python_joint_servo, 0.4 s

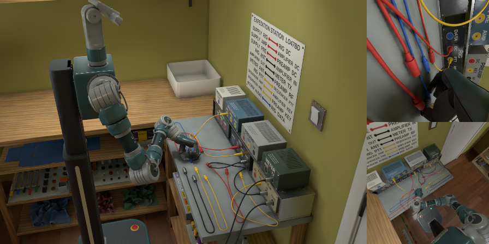R joints 19 17 -63 107 -31 -111 36, 417 -82 1, 0 -68 -73, 100 0 0, 1, tips 17 34 106, 19 58 107, 7 44 74, -10 40 65, -21 39 59. Torso joints 728. Base. Camera 72 -1411 1031, 19 84 -51, 97 -23 -1
arm.servo_j([0.330, 0.296, -1.103, 1.869, -0.534, -1.931, 0.625])
arm.gripper.move(0.001)
arm.move_thumb(0.017, 0.034, 0.106)
arm.move_index(0.019, 0.058, 0.107)
arm.move_middle(0.007, 0.044, 0.074)
arm.move_ring(-0.010, 0.040, 0.065)
arm.move_little(-0.021, 0.039, 0.059)
torso.move(0.728)
base.move(0.000, 0.000, 0.000)

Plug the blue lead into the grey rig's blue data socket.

arm.servo_j([0.307, 0.281, -1.066, 1.889, -0.566, -1.932, 0.576])
arm.gripper.move(0.000)
arm.move_thumb(0.020, 0.056, 0.093)
arm.move_index(0.022, 0.038, 0.094)
arm.move_middle(0.007, 0.044, 0.068)
arm.move_ring(-0.010, 0.040, 0.061)
arm.move_little(-0.020, 0.039, 0.055)
